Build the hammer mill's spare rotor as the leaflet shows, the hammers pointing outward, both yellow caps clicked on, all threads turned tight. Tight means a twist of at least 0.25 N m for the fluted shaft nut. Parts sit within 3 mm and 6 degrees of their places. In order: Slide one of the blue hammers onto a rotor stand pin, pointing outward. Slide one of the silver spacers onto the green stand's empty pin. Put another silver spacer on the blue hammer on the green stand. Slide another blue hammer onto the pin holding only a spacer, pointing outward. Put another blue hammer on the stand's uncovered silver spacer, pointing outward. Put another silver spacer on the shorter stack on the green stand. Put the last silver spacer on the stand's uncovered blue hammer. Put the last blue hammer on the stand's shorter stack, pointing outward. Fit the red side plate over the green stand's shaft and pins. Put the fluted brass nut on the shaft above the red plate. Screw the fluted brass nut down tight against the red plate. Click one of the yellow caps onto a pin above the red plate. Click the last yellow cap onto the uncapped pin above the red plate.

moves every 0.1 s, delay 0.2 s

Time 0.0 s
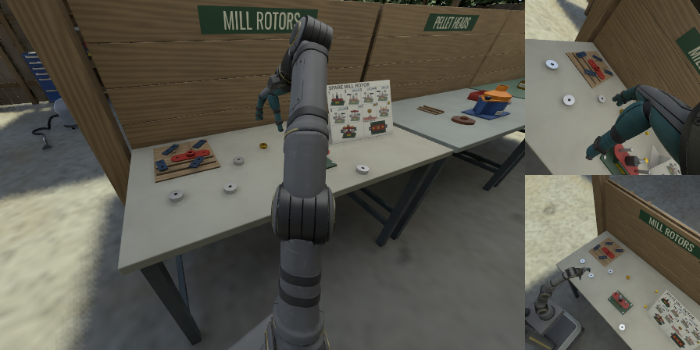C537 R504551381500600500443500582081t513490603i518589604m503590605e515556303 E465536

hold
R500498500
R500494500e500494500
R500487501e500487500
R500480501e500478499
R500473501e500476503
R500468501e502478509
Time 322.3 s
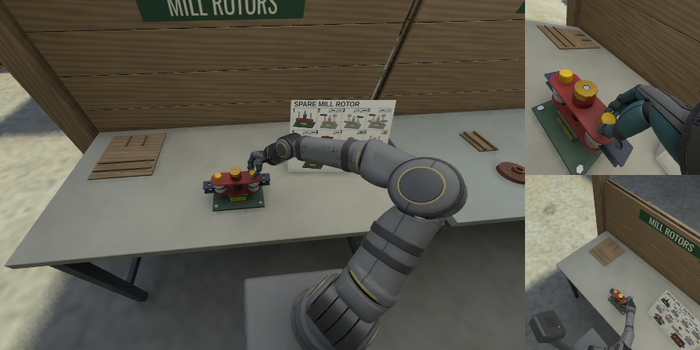C549 R491632371469594484459503591020t513521605i518553606m504554605e564562298 E494549

Rt500494500i500509500m500507500
Rt500496500
Ri499506500
hold
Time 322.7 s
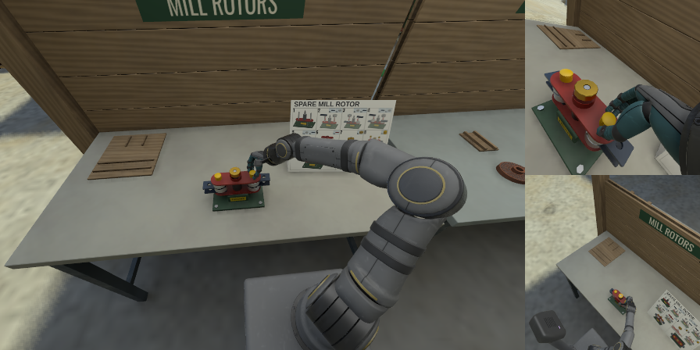C549 R491633371469594484459503591029t513517605i518559606m504559605e564562298 E494549

Rt500500499
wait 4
R501495501
R500491501
R499487505
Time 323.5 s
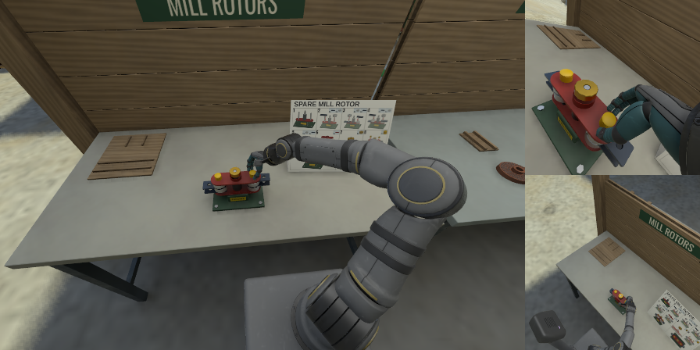C549 R491633371469594484459503591034t513516604i517562606m504562605e564562298 E494549

R497488509
R495492514
R495497516
R496500512
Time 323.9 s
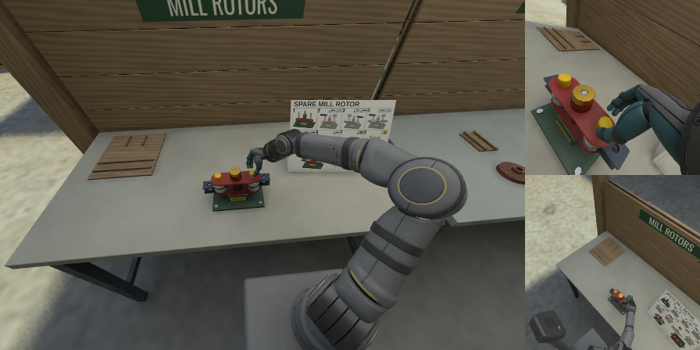C549 R490629372469594484459503591034t513516604i517562606m504562605e564561298 E494549

R498502507
hold
hold
Rt499501501
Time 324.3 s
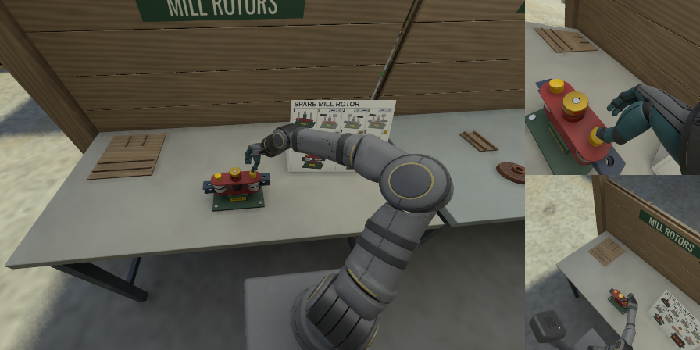C549 R489629376469594483459503591034t513516604i517562606m504562605e563563302 E494549

hold
Rt499502501
hold
R501503500
R500505500
R500506500
R500508500t498502499
R500510500
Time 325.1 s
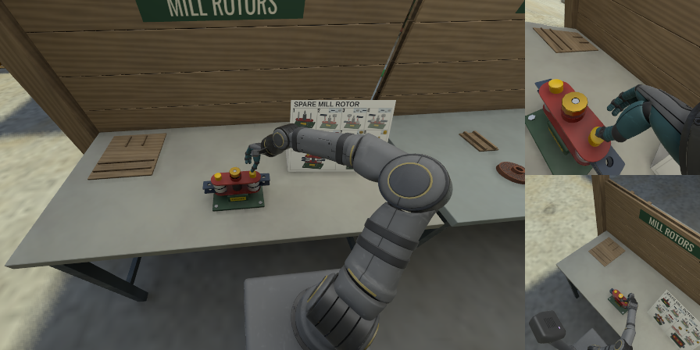C549 R489629377469594484459503591034t514516605i517562606m504562605e562563302 E494549

R500511500
R499512500t497502500
R499514500t496501500
R499515500t495502500
